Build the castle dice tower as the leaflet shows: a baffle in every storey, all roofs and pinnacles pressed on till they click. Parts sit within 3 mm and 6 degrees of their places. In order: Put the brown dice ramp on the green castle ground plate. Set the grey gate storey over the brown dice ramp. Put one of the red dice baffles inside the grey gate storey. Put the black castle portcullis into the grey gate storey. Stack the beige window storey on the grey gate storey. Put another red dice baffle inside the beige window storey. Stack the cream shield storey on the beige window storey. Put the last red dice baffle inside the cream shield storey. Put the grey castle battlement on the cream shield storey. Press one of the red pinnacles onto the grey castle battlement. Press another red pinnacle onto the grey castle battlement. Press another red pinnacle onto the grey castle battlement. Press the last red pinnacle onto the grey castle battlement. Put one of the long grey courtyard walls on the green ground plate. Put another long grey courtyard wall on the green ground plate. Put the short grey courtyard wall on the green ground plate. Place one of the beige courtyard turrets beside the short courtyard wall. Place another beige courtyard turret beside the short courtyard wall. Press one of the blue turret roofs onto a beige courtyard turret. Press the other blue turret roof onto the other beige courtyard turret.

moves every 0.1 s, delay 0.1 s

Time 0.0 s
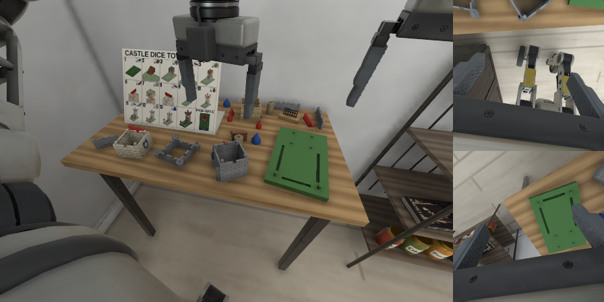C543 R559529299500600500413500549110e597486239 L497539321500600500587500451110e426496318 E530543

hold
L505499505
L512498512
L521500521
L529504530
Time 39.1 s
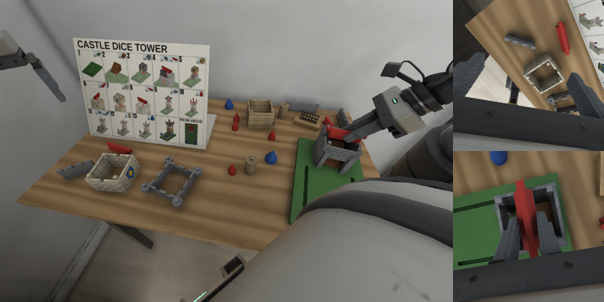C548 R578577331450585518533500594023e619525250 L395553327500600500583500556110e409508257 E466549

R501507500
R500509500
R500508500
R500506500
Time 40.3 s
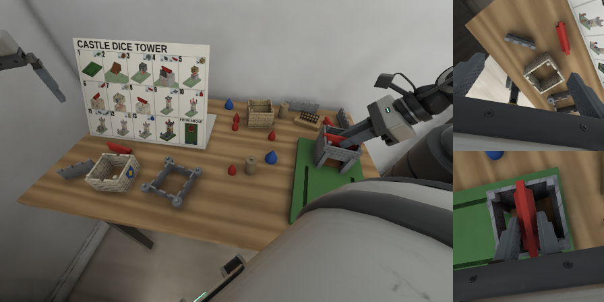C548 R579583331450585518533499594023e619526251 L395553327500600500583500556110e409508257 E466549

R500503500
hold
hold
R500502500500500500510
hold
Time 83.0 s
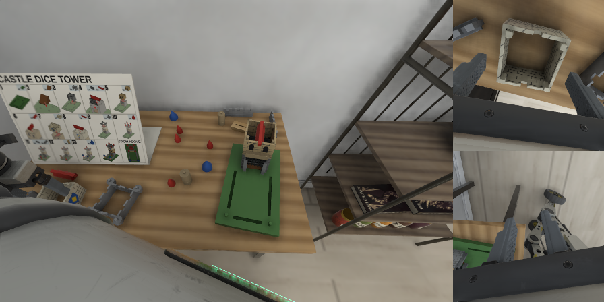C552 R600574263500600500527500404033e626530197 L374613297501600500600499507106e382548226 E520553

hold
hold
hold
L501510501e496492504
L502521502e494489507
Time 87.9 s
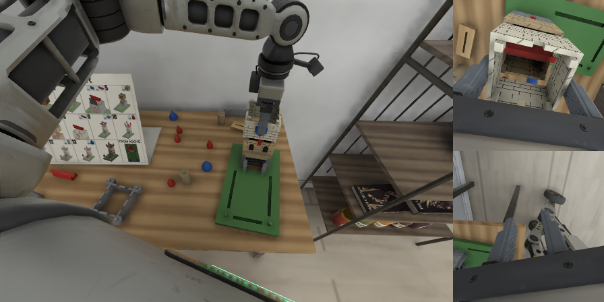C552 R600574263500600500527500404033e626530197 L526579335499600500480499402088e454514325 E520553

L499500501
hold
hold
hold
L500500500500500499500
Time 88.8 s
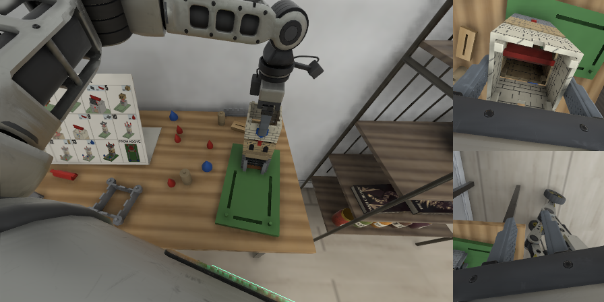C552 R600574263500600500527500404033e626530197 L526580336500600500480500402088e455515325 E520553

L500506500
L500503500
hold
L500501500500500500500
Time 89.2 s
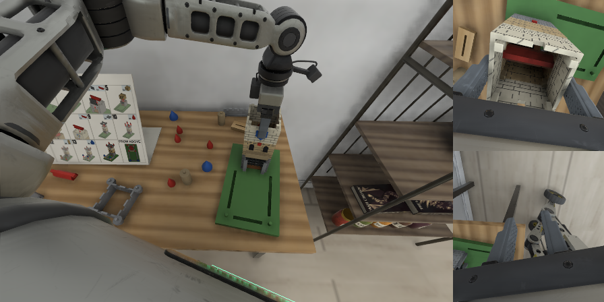C552 R600574263500600500527500404033e626530197 L526582336500600500481500402088e455516325 E520553

hold
hold
L500501500500500500516
hold
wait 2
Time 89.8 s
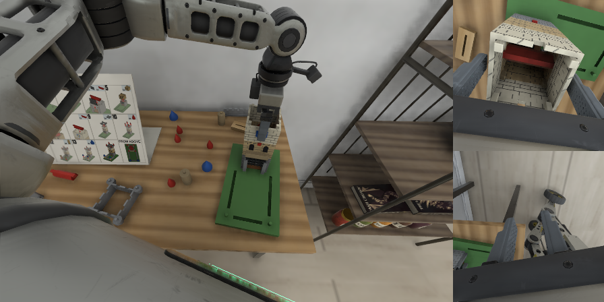C552 R600574263500600500527500404033e626530197 L526583336500600501480501402104e455516325 E520553

L500493500
L499479500
L497465500
L494455499
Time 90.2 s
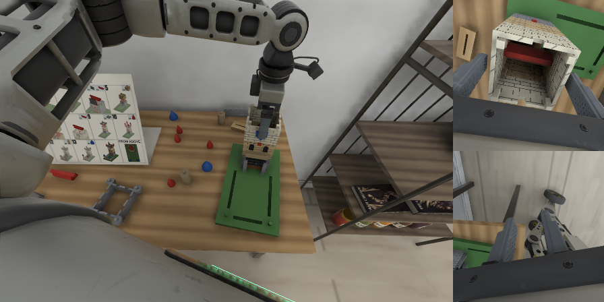C552 R600574263500600500527500404033e626530197 L526579336500600501481501402104e455515325 E520553

L489450499e489475494
L482450499e483474493
L473455498499500500460
L465461497499500500460
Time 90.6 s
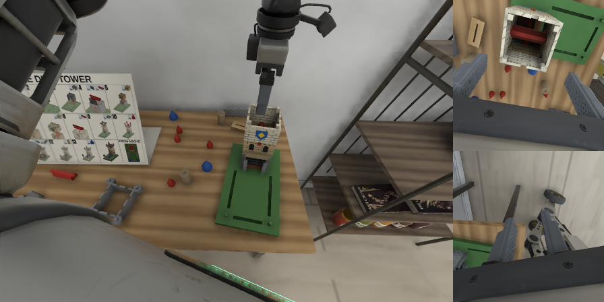C552 R600574263500600500527500404033e626530197 L521558335500600501480501402104e449505323 E520553

L457472497500500500460
L450483496500500500474
L447494496e451502488
L446502496e452506485
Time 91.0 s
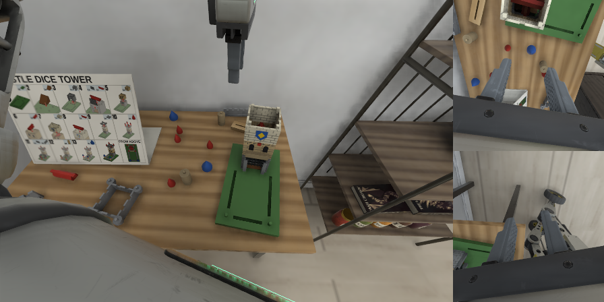C552 R600574263500600500527500404033e626530197 L503545334501600501480501402042e432502320 E520553

L447508496e452512483
L447513496e454517481
L448516496e456519478
L449519496e459521475
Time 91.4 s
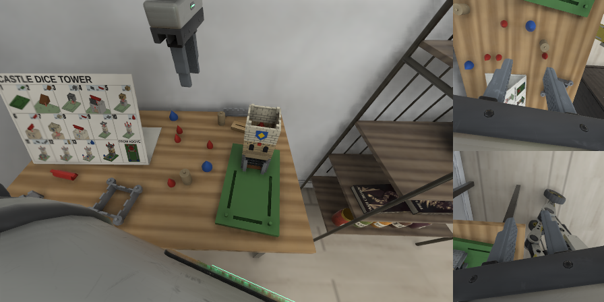C552 R600574263500600500527500404033e626530197 L480548332501600501480501402042e411506312 E520553

L450521496500501501500e461523472
L450522495e464524469
L451523496e467523466
L451525496
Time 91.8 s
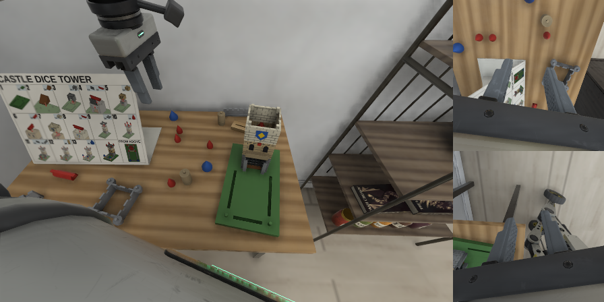C552 R600574263500600500527500404033e626530197 L458557330501600501480501402042e393516300 E520553

L452526496
L453526496
L453527496
L453528496
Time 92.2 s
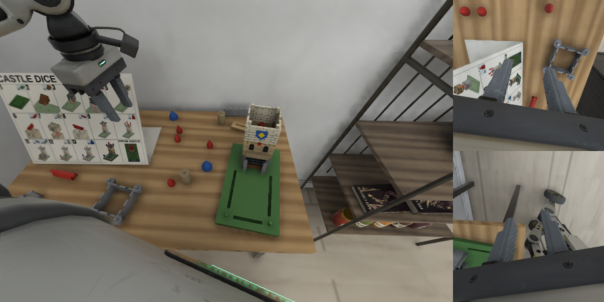C552 R600574263500600500527500404033e626530197 L437568329501600501480501402042e382526283 E520553

L454528496
L454528497
L455529497
L455530496e497509473
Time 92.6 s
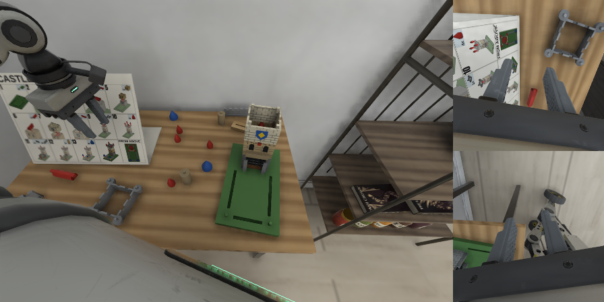C552 R600574263500600500527500404033e626530197 L416580327501600500479501402042e376532267 E520553

L455530496e498508476
L455531497e499505481
L456531496499501501500e500505487
L456531497
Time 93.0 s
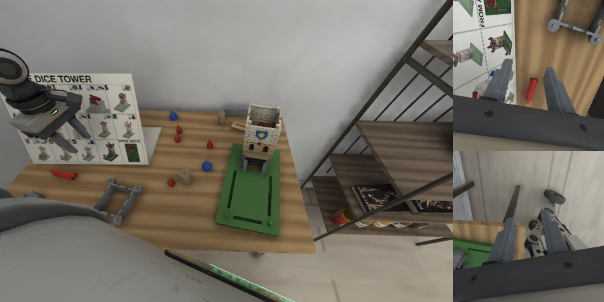C552 R600574263500600500527500404033e626530197 L397593325501600500480500402042e375535256 E520553

L456532497
L456533496
L458532497
L460533497e501505505
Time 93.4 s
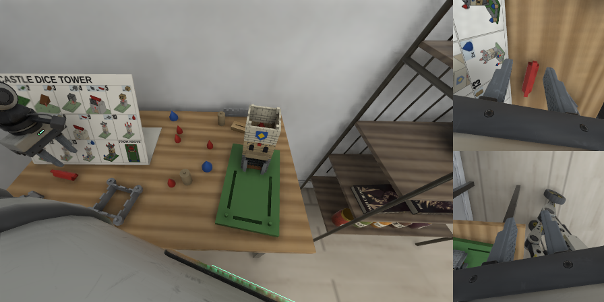C552 R600575263500600500527500404033e626530197 L377608324500600499479499402042e375536254 E520553

L465531497e501505508
L475526499
L485517500
L494507500
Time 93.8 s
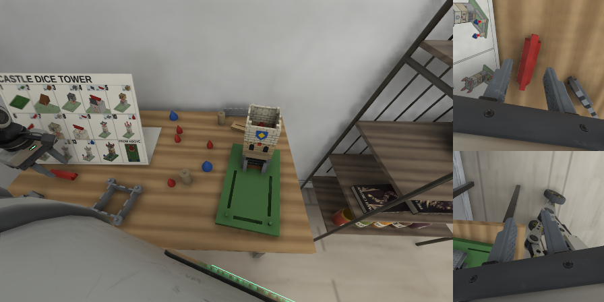C552 R600574263500600500527500404033e626530197 L362621322500600499479499402042e376537258 E520553

hold
hold
hold
L501507501501500500500
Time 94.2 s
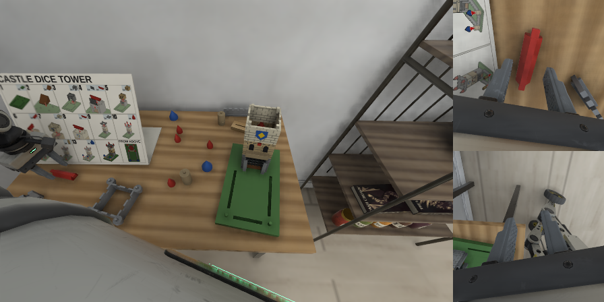C552 R600574263500600500527500404033e626530197 L361623322500600500479500402042e376537259 E520553

L501515501502500499500
L501518501
L501517501e501495514
L501510501e501493510
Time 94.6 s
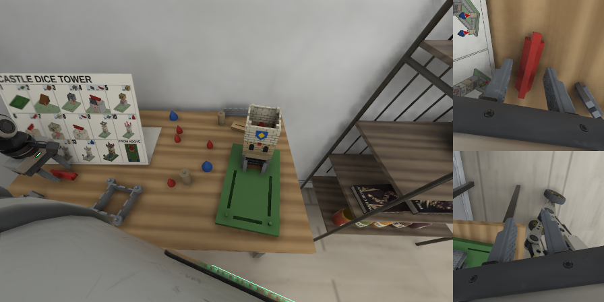C552 R600574263500600500527500404033e626530197 L361628323501600501479501402042e376538261 E520553

hold
hold
L500500500500500500460
L500500500500500500460
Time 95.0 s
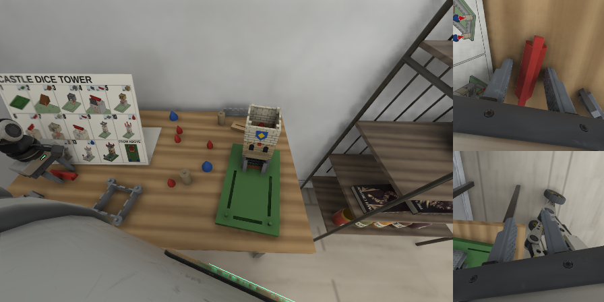C552 R600574263500600500527500404033e626530197 L361631323501600501479501402042e376536264 E520553

L500500500500500500460
L500500500500500500490
L501499500500500500490
L504490500500500500490
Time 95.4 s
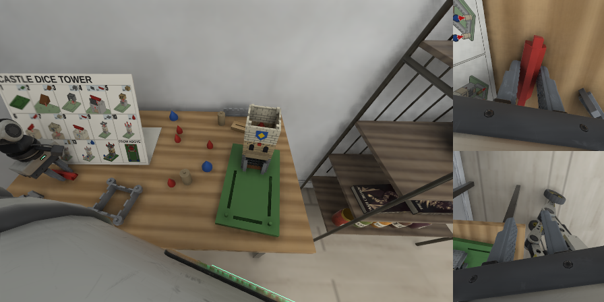C552 R600574263500600500527500404033e626530197 L361631323501600501479501402023e376536264 E520553

L510480501e498494489
L522473501
L534470503
L541470503
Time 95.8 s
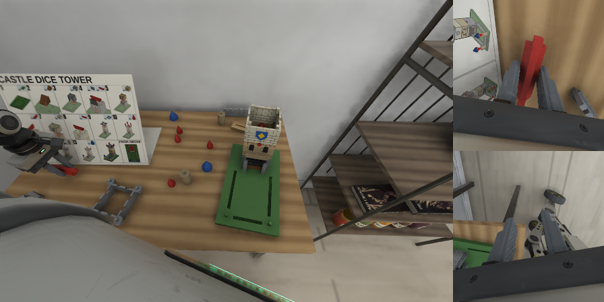C552 R600575263500600500527500404033e626530197 L368622323500600502479502402023e375535259 E520553

L544471503499499500500
L545472504
L546473504e500501502
L546474504
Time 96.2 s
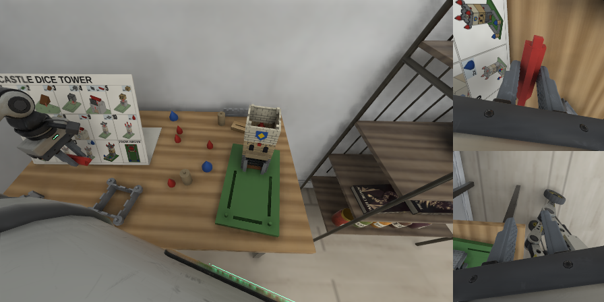C552 R600575263500600500527500404033e626530197 L387609325500600501480501402023e375533256 E520553

L546475504
L547476504
L548477504
L548477504
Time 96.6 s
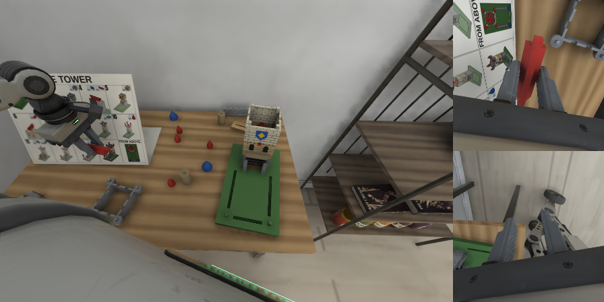C552 R600574263500600500527500404033e626530197 L408598326500600501480501402023e375532261 E520553

L548478504
L549479504
L550480504
L549481504
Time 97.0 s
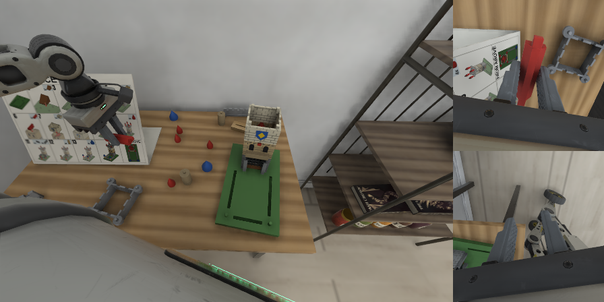C552 R600574263500600500527500404033e626530197 L429588328500600501479501402023e378530274 E520553

L549482504
L550482504e524487541
L551483504e527483541
L551484504500499500500
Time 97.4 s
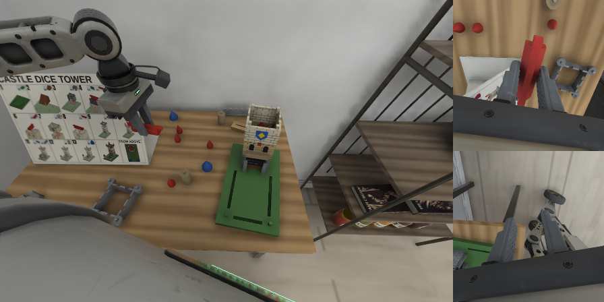C552 R600574263500600500527500404033e626530197 L451580330500600501479501402023e386525292 E520553

L551485504
L551486504
L551487504
L551489504
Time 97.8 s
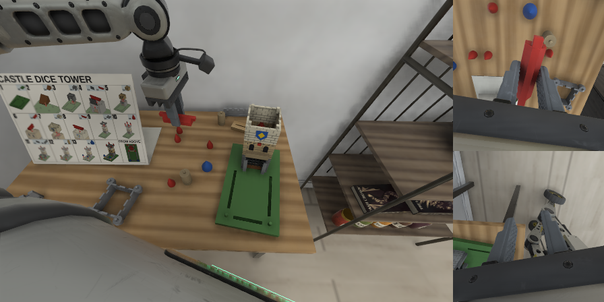C552 R600574263500600500527500404033e626530197 L473574331499600500480500402023e402518309 E520553

L552490504e545486524
L552491505
L553492505
L553494504
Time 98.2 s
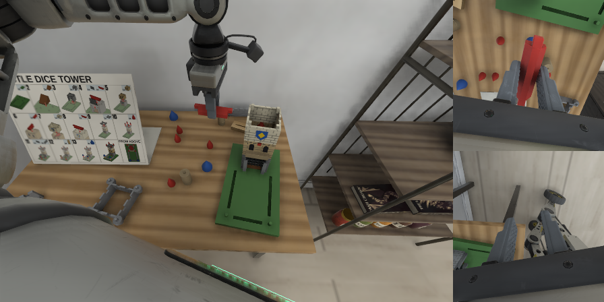C552 R600574263500600500527500404033e626530197 L496570333499600500480500402023e422513320 E520553

L552496504
L551500504e549497506
L548504504500500499500e547500503
L534511503e534506502
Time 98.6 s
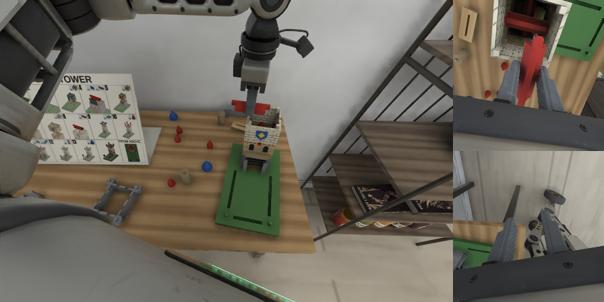C552 R600574263500600500527500404033e626530197 L518569335500600500480500402023e444512325 E520553

L518516502e518507501
L506512502e508506501
L501504501e502504501
L500500500
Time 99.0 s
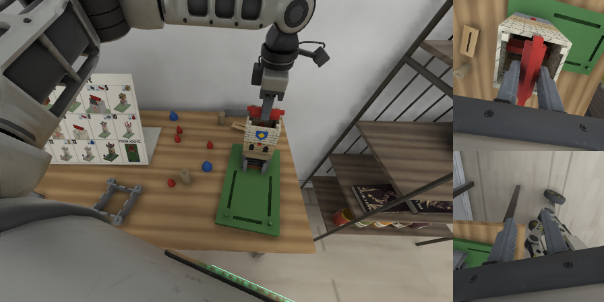C552 R600574263500600500527500404033e626530197 L526574335500600500480500402023e455514325 E520553

hold
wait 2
L500501500
L500503501499500500500
L500506501
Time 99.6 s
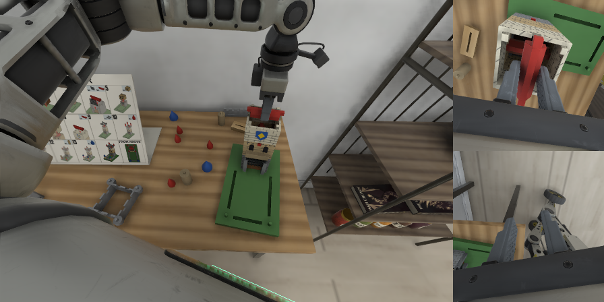C552 R600575263500600500527500404033e626530197 L526574336500600500480500402023e454515325 E520553

L500509500
L500509500
L500506500
L500503499
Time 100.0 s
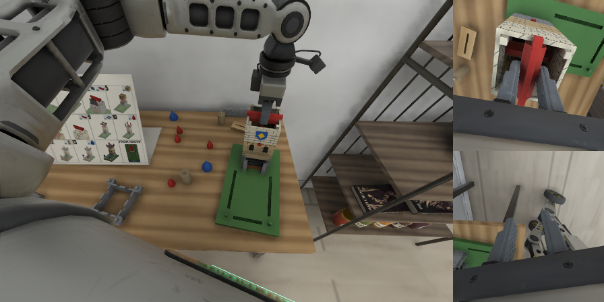C552 R600575263500600500527500404033e626530197 L526578336500600499480499402023e454517325 E520553

hold
L499502498
L499501499
L500502500
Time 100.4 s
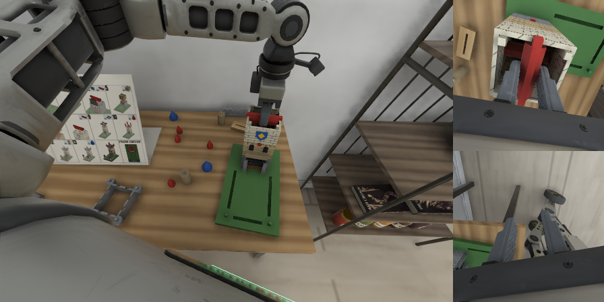C552 R600575263500600500527500404033e626530197 L526579335500600499480499402023e454517325 E520553

L500503501
L500505501
L500506501
hold
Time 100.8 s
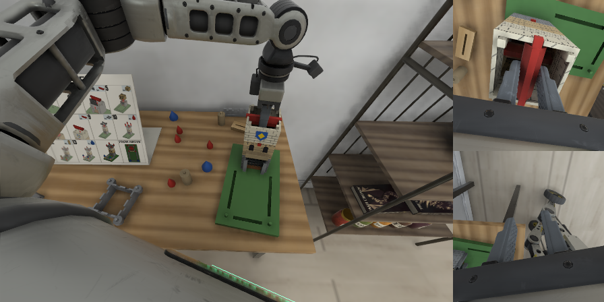C552 R600575263500600500527500404033e626530197 L526580336500600499480499402023e454518326 E520553

hold
hold
L501502500500500500510
hold
hold
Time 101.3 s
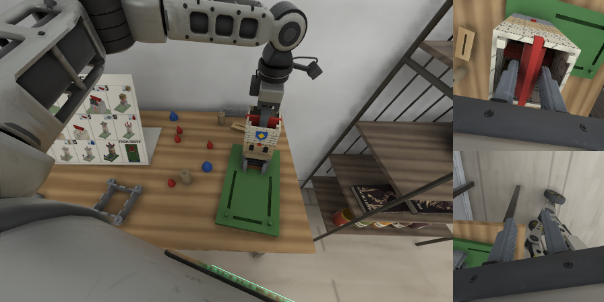C552 R600575263500600500527500404033e626530197 L526581336500600499480499402033e455518326 E520553

hold
L500493500
L500481500e500488498
L493471498500498500500e492481497
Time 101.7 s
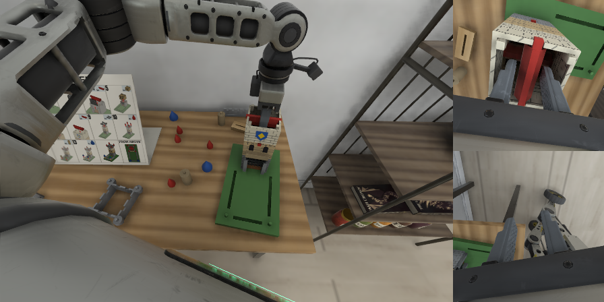C552 R600575263500600500527500404033e626530197 L526580335500600499480499402033e455518326 E520553

L481467494500493500500
L468475489500488500500
L457491485500484501500
L452504484500482501540
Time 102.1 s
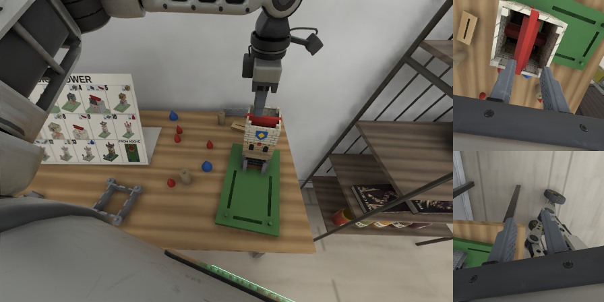C552 R600574263500600500527500404033e626530197 L518568333501600500490500400033e446510324 E520553

L451512483499481500540
L451516483499481500540
L452519483500481501535e453507485
L453520483500481501500e456508482
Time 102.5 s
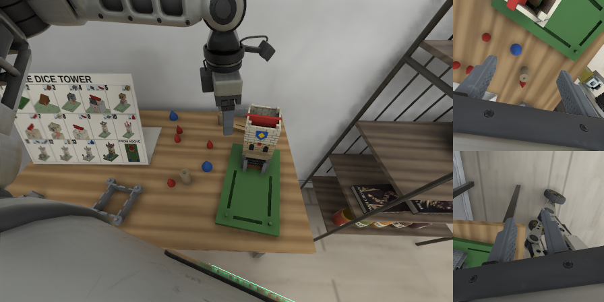C552 R600574263500600500527500404033e626530197 L497571326501600500518499402081e425512321 E520553

L454520483499481500500e455512478
L453521484499481500500e456515474
L453522484500481501500
L454523484500481501500
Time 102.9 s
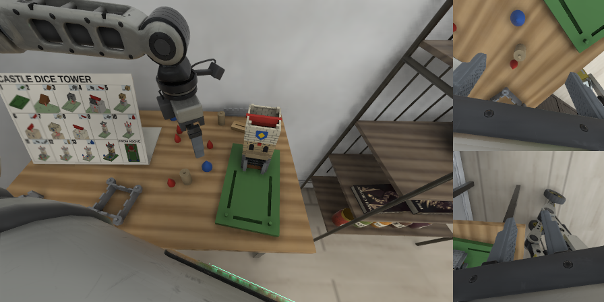C552 R600574263500600500527500404033e626530197 L477580319501600500545499411106e405517311 E520553

L455523484500481500500
L455524484500482500500
L455524484500482501500
L456524484499481501500
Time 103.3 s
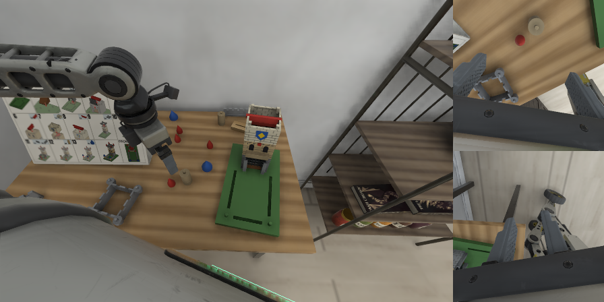C552 R600574263500600500527500404033e626530197 L457590312501600500569499427106e387526293 E520553

L456525485499481501500
L456526485500481501500
L456526485501482501500e487508442
L457527485500482500500e492506445
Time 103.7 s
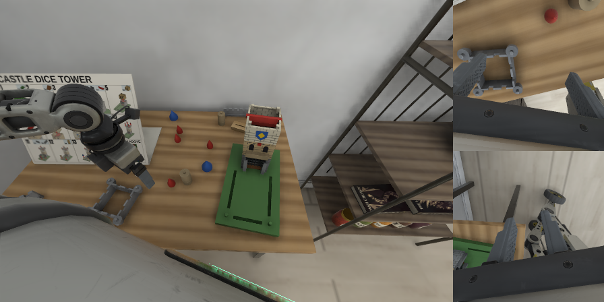C552 R600574263500600500527500404033e626530197 L438602305500600500586500450106e377531270 E520553

L459527486500482500500e497503453
L464526487500486501500
L473523491
L484517495
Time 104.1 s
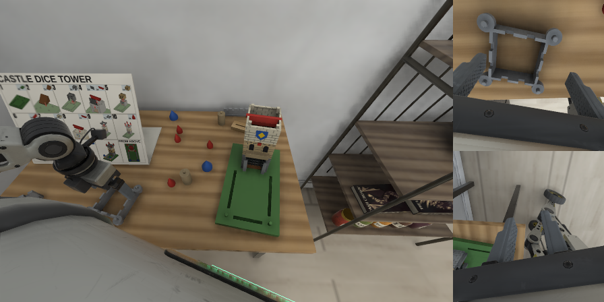C552 R600574263500600500527500404033e626530197 L420613299500600500596500473106e375532249 E520553

L494508498500500500500
L499501500
hold
hold
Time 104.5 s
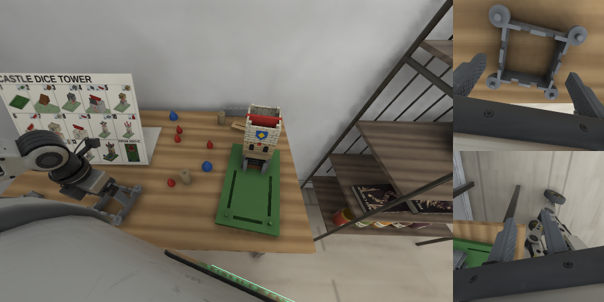C552 R600574263500600500527500404033e626530197 L416618298500600500597500474106e375531247 E520553

hold
L501507501
L502514501e499494517
L501518501e499491522
L500520501e500493524
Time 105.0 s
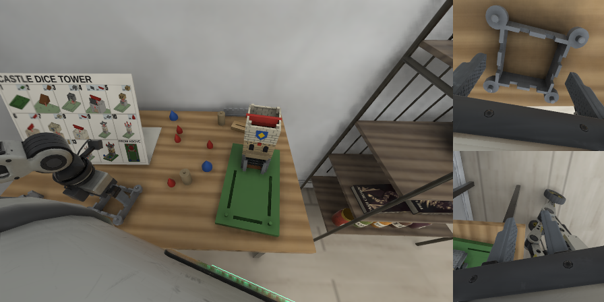C552 R600574263500600500527500404033e626530197 L416621298500600500597500474106e375531250 E520553

L500519500e501495523
L500516500e501497520
L500509500e501498512
L500503500
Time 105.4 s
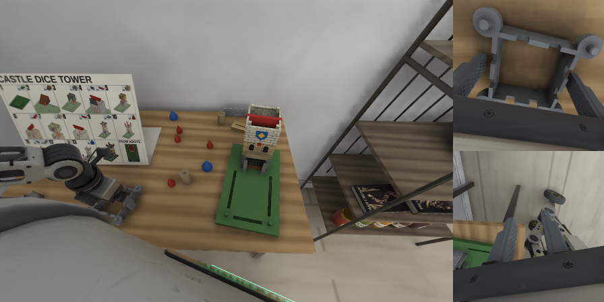C552 R600574263500600500527500404033e626530197 L416629298500600500597500474106e375528260 E520553

hold
L500500500500500500460
L500500500500500500460
L500500500500500500460
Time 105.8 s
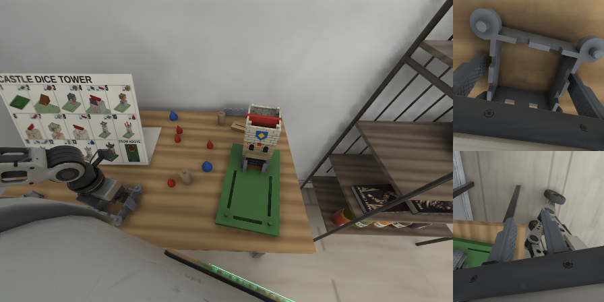C552 R600574263500600500527500404033e626530197 L416630298500600500597500474092e375528261 E520553

L500500500500500500490
L501498500500500500490
L504489501500500500490
L508478503
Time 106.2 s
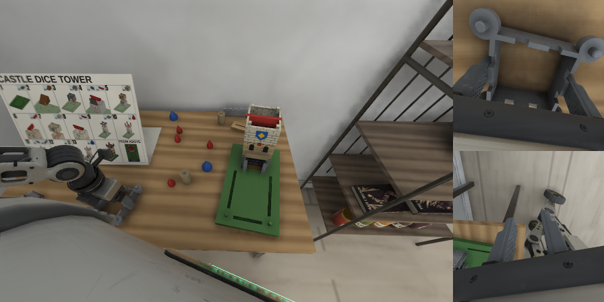C552 R600574263500600500527500404033e626530197 L417629298500600500597500474088e375528261 E520553

L518468506
L528463510500499500500
L534462512
L537463513
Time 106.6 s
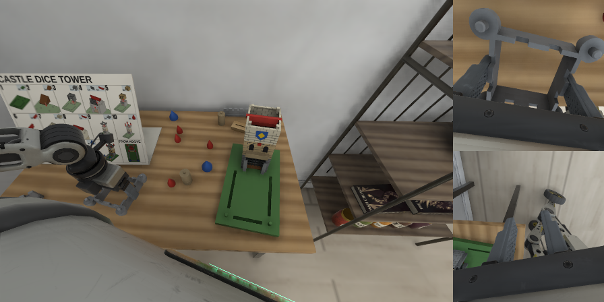C552 R600574263500600500527500404033e626530197 L426615301500600500597500475088e375527260 E520553

L539464513
L539465514500499500500
L540466514
L541467514500499499500
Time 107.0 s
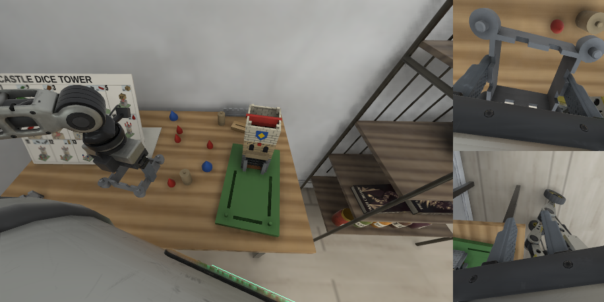C552 R600574263500600500527500404033e626530197 L443599307500600500597501476088e378529274 E520553

L541468514
L542470515500499500500e530489548
L543471515e535485547
L544472516e539483543
